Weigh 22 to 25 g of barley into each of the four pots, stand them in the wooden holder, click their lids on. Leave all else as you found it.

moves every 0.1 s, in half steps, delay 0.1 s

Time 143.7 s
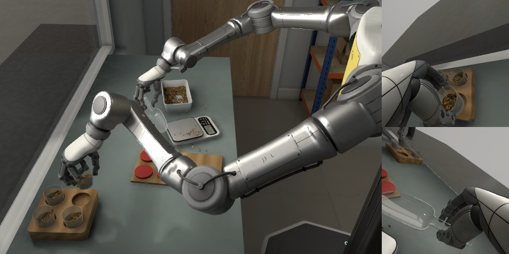C538 R460697537492598484409487462015t516535634i526566635m507566635r489547560e569626580 L422687434501600501584499555046t513482634i526420635m507420635r489453560e512654393

R515528478t494523492 L499526497t501487498
R510510491t494523492 L503514503t501487498
R505500498t494523492 Lt501487498
Rt494523492 L504498501
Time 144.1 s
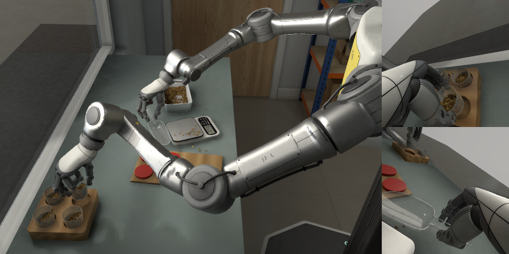C538 R463704531492598483409486461015t516535634i526566635m507566635r489547560e569632579 L420692430501600500582499558046t513482634i526420635m507420635r489453560e513655393

Rt494523492
Rt494523491
Rt493523491
R504496501t493523492 L504496501
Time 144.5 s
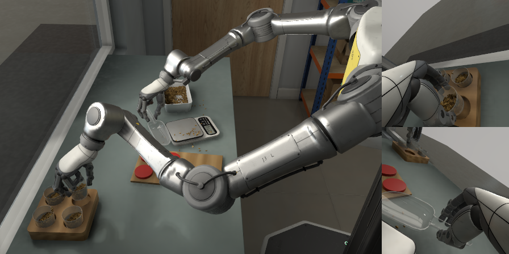C538 R463704531492598483409486461015t516535634i526566635m507566635r489547560e569632579 L420692431500600500582500558046t513482634i526420635m507420635r489453560e513655393

Rt493523492i498488496 L505496504
R504498501t493523492
Rt493523492 L502496501
R504498500t493523492
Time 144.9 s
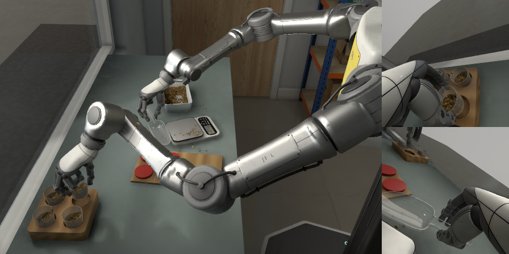C538 R463704532492598483409486461015t516535634i526566635m507566635r489547560e569632579 L420692431500600500582500558046t513482634i526420635m507420635r489453560e513656394

Rt493523492
R506504500500502500500t493523491 L503506499
R508514501498502499500t493523491 L503516499
R509518499496502499500t493523492 L502526501
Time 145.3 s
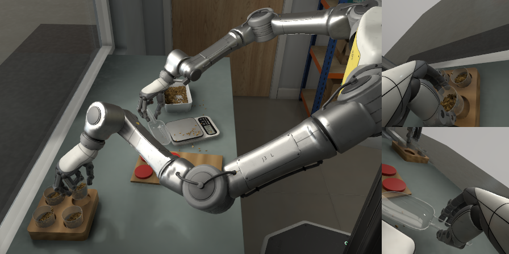C538 R463704532492598483409486461015t516535634i526566635m507566635r489547560e570632579 L420692431500600500582500558046t513482634i526420635m507420635r489453560e513656394

R510516502t493523492 L502528501
R508508501t493523492 L503526499
Rt493523492 L503522499
Rt493523492 L503514499499500502500
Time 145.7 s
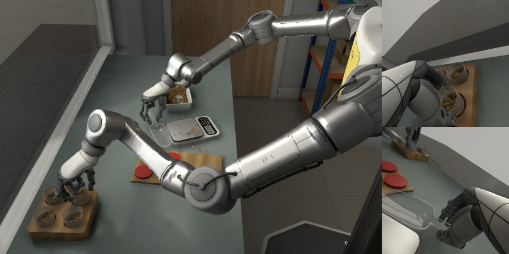C538 R464708532493598482408486463015t516535634i526566635m507566635r489547560e570635579 L419699431501600500582499558046t513482634i526420635m507420635r489453560e514658395

Rt493523492
Rt493523492
Rt493523492
Rt493523492
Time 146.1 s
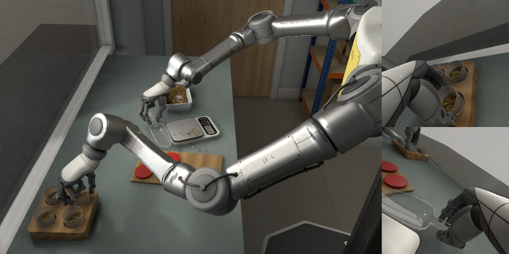C538 R464708532493598482408486463015t516535634i526566635m507566635r489547560e570635579 L419701431500600500582500558046t513482634i526420635m507420635r489453560e514658395

Rt493523492
Rt493523492 Lt501493499i499503499m500503499
Rt493523492 Lt500499500i500501500m500501500
Rt493523492 Lt500501500i500499500m500499500
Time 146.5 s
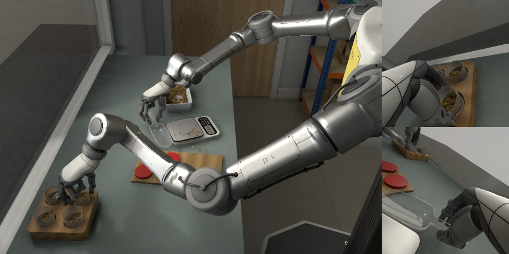C538 R464708532493598482408486463015t516535634i526566635m507566635r489547560e570635579 L419701431500600500582500558046t513482634i526420635m507420635r489453560e514658395

Rt493523492
Rt493523491 Lt500501500i500499500m500499500
Rt493523491 Li500499500m500499500
Rt493523492 Lt499504500i500495500m500495500r500500501
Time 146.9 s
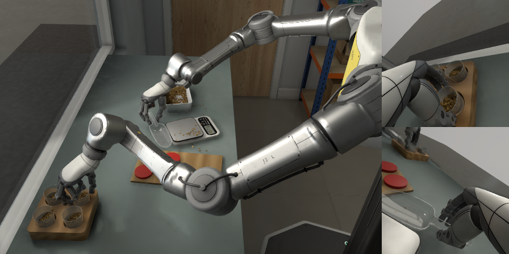C538 R464708532493598482408486463015t516535634i526566635m507566635r489547560e570635579 L419701431500600500582500558049t513484634i526418635m507418635r489453560e514658395

Rt493523492 Lt499507500i500491500m500491500r500502505
Rt493523492 Lt499506500r500501505
Rt493523492 Lt500503500r500501506
Rt493523492 Lr500501505
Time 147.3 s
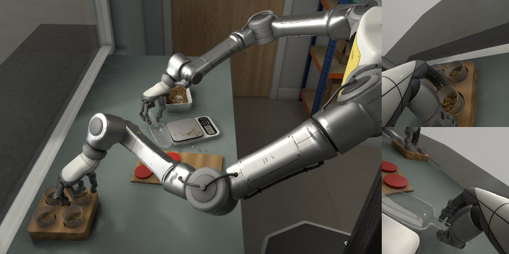C538 R464708532493598482408486463015t516535634i526566635m507566635r489547560e570635579 L419701431500600500582500558061t512489634i526411635m507411635r489454563e514658395

Rt494523492 Lr500502505
Rt494523492
Rt494523492 Lr500501502
Rt494523492
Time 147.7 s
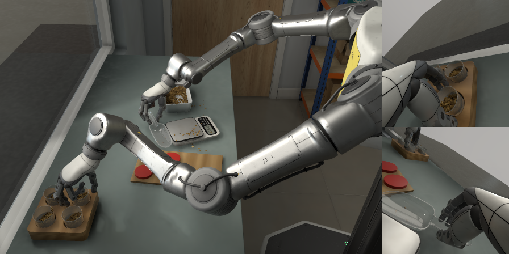C538 R464708532493598482408486463015t516535634i526566635m507566635r489547560e570635579 L419701431500600500582500558065t512490634i526409635m507409635r489456570e514658395

Rt494523491
Rt494523491
Rt494523492m499492497 L504490501t500501500i499497500m500497500
Rt493523492 L504474501e491486501
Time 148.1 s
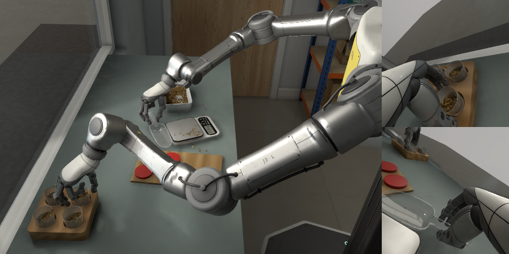C538 R464708532493598482408486463014t516535634i526566635m507566635r489547560e570635579 L419701431500600500582500558065t512490634i526409635m507409635r489457571e514658395

Rt493523492 L507454503500502500500t500501500i500498500
Rt493523492 L518436509500508500500
Rt493523492 L532444523500518500500
Rt493523491 L548472536501530498500
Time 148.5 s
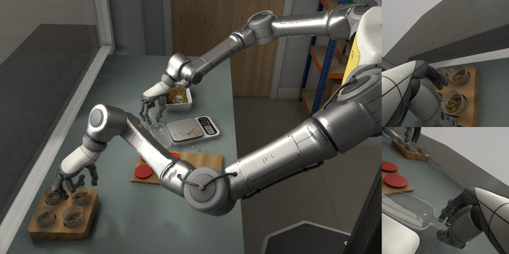C538 R464708532493598482408486463015t516535634i526566635m506566635r489547560e570634579 L420694432500600500582500557069t512491634i526406635m507406635r489457571e513656392

Rt493523491 L558494542501536498500
Rt493523491 L561500546500538500500e516516476
Rt493522492 L561502548500538500500e515514478
Rt493522492 L561504546501538498500e514514482
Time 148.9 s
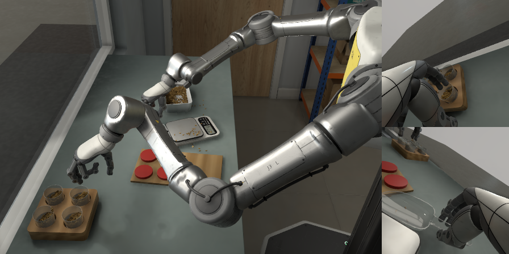C538 R464708532493598482408486463014t516535634i526566635m506566635r489547560e570634579 L432689441499600500594501534069t512491634i526406635m507406635r489457571e517660386

Rt493522492 L560504545501536498500e512512485
Rt493522492 L560502545501538498500
Rt493522492 L561502548501538498500
Rt493522492 L561504546501538498500
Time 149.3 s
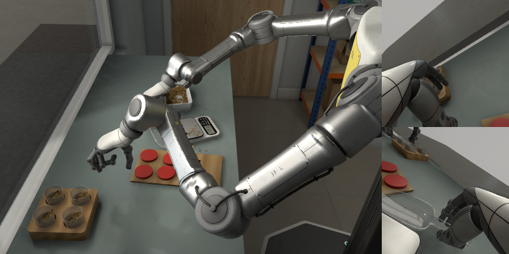C538 R464708532493598482408486463014t516535634i526566635m506566635r489547560e570634579 L443689449499600500599501510069t512491634i526406635m507406635r489457571e520662381

Rt493522492 L561502548501538498500
Rt493522492 L561502546501538498500
Rt493522492 L561502546501536498500
Rt493522492 L561504546501536498500
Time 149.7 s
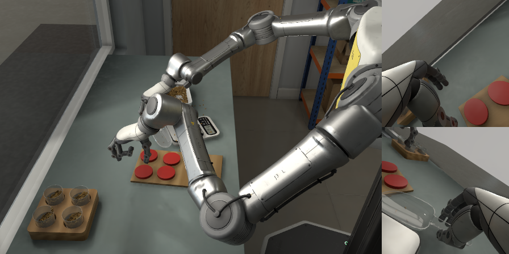C538 R464708532493598482408486463014t516535634i526566635m506566635r489547560e570634579 L457690461500600500598500478069t512491634i526406635m507406635r489457571e523665379

Rt493522492 L561504548501538498500e501500498
Rt493522492 L560502545500538500500e498498499
Rt493522492 L560502545502538501500e499500504
Rt493522492 L560502545503538499500
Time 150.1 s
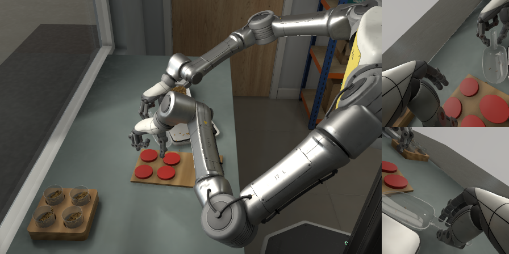C538 R464708532493598482408486463014t516535634i526566635m506566635r489547560e570634579 L470691471500600499588500452069t512491634i526406635m507406635r489457571e523665379

Rt493522491i498487495 L556510544501536498500
Rt493522491 L549526539501530498500
Rt493522492 L537536527501522498500
Rt493522492 L519538512
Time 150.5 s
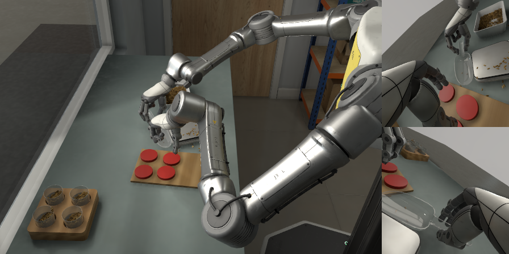C538 R464708532493598482408486463014t516535634i527566635m506566635r489547560e570635579 L482694480500600500573500431069t512491634i526406635m507406635r489457571e524666380

Rt493522492 L506528502
Rt493523492 L503514499
Rt493523492
Rt493523492
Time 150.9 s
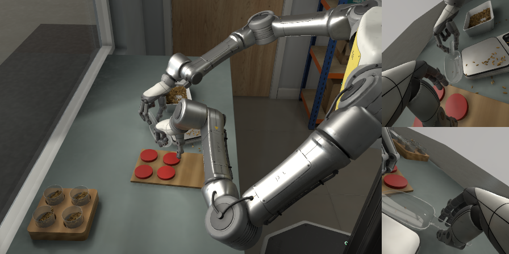C538 R464708532493598482408486463014t516535634i527566635m506566635r489547560e570635579 L484701482500600500569500428069t512491634i526406635m507406635r489457571e526669380

Rt493523492
Rt493523492
Rt493523492
Rt493523492 L501498498
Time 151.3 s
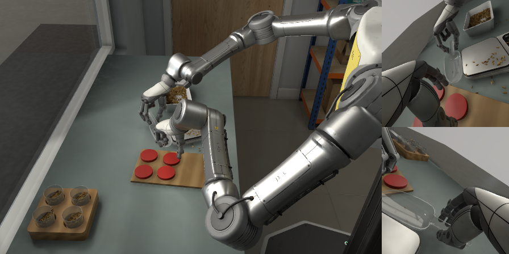C538 R464708532493598482408486463015t516535634i527566635m506566635r489547560e570635579 L484701482500600500569500428069t512491634i526406635m507406635r489457571e526669380

Rt493523492
Rt493523492
Rt493523492
Rt493523492
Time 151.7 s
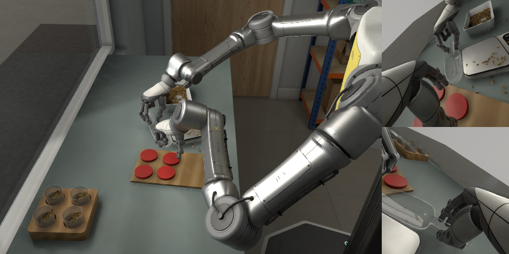C538 R464708532493598482408486463015t516535634i527566635m506566635r489547560e570635579 L484701481500600500570500428069t512491634i526406635m507406635r489457571e526669380

Rt493523492 L503500499
Rt493523492 L503510499
Rt493523492 L503520499
Rt493523492 L502528501501502503500
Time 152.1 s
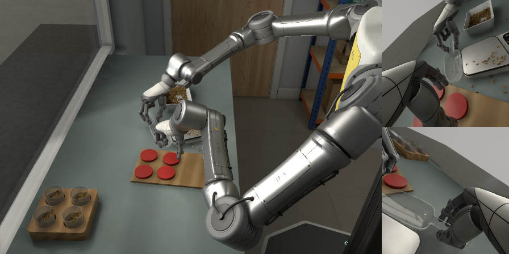C538 R464708532493598482408486463015t516535634i527566635m506566635r489547560e570635579 L484702481500600500570500428069t512491634i526406635m507406635r489457571e526669380

Rt493523492 L500534500
Rt493523492 L503532499
Rt493523491 L503524499
Rt493523491 L503512499500500500500
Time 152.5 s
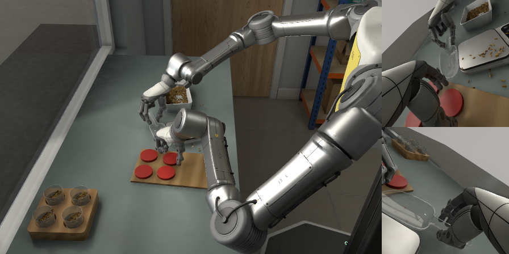C538 R464708532493598482408486463015t516535634i527566635m506566635r489547560e570635579 L484708481500600500569500427069t512491634i526406635m507406635r489457571e529672380

Rt493523492
Rt493522492
Rt493522492
Rt493522492 Lm499500501
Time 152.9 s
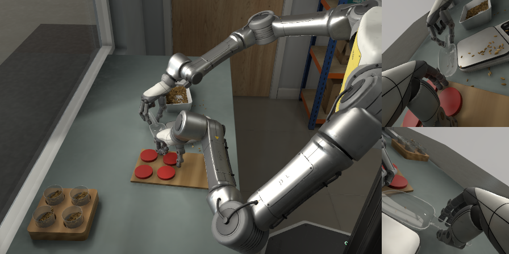C538 R464708532493598482408486463014t516535634i527566635m506566635r489547560e570635579 L484710481499600500569501427069t512491634i526406635m507406635r489457571e530672380

Rt493522492 Lt500501500
Rt493522492
Rt493522491i497487495m500491496 L503500499
Rt493522491 Lt500498500i500502500m500502500
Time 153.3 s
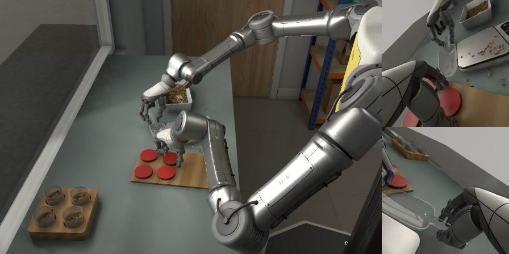C538 R464708532493598482408486463014t516535634i527566635m506566635r489547560e570635579 L484710482499600500569501427069t512492634i526406635m507406635r489457571e530672380

Rt493523492 Lt501495500i500505500m500505500
Rt493523492m500492497
Rt493523492 Lt501495500i500505500m500505500
Rt493523492 Lt501495500i500505500m500505500
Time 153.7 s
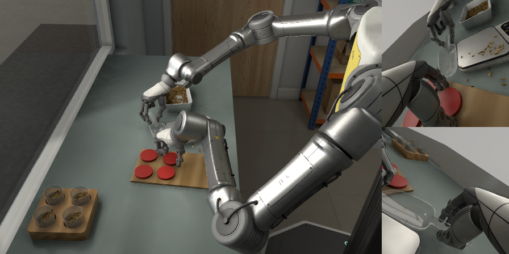C538 R464708532493598482408486463014t516535634i526566635m507566635r489547560e570635579 L484710481499600500569501427062t512489634i526410635m507409635r489457571e530672380

Rt493523492 Li500505500m500505500
Rt493523492 Lt501496500i500505500m500505500
Rt493523492 Lt500501500i499500500m500505500
Rt493523492 Li500499500m500505500
